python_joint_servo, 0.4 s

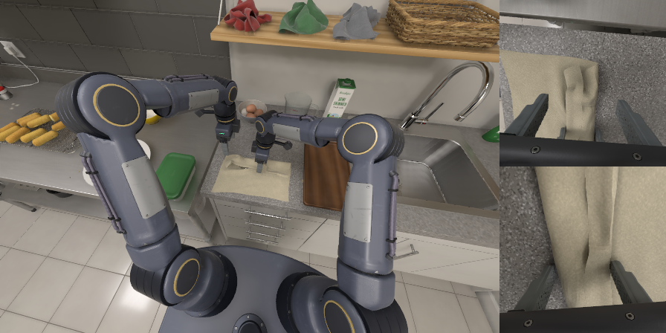R joints -20 60 16 73 -32 61 -42, 517 63 16, 0 7 -100, -100 0 0, 68. L joints -5 31 5 86 -24 68 -70, 509 190 119, 0 0 -100, 100 1 0, 82. Torso joints 541. Base. Head 11 54. Camera 46 15 636, 58 12 -81, 20 -98 0
right.servo_j([-0.351, 1.039, 0.276, 1.279, -0.560, 1.065, -0.733])
right.gripper.move(0.068)
left.servo_j([-0.091, 0.541, 0.084, 1.508, -0.423, 1.184, -1.220])
left.gripper.move(0.082)
torso.move(0.541)
base.move(0.000, 0.000, 0.000)
head.move(0.199, 0.937)

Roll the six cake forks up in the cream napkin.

right.servo_j([-0.352, 1.031, 0.274, 1.297, -0.565, 1.050, -0.725])
right.gripper.move(0.065)
